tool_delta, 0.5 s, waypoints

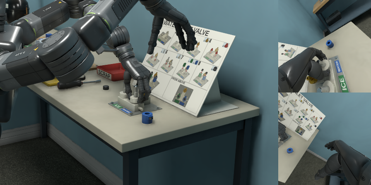R 84 281 1261, 0 100 0, 85 0 52, 96, tips 15 -12 123, 21 106 124, 4 106 125, -13 107 122, -28 104 102. L -9 517 1522, 0 100 1, -73 -1 69, 34, tips 15 -25 124, 23 -73 125, 6 -74 125, -10 -40 60, -21 -40 54. Camera 564, 0 31 95, 100 -1 0

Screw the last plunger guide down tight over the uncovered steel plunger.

R500500500 L499499500501500594485t501483496i500506499m500507498r500499497l500499498
